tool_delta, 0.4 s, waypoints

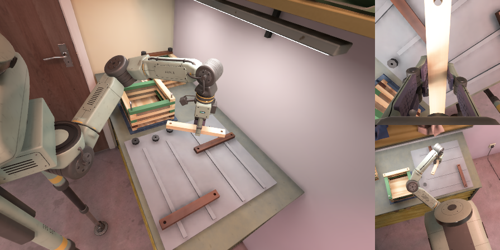R 93 490 495, 1 100 0, -13 0 -99, 29. Base. Camera 674, 7 69 72, 100 -10 0

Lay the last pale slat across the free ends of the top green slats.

R368437469499499538491 B500500500
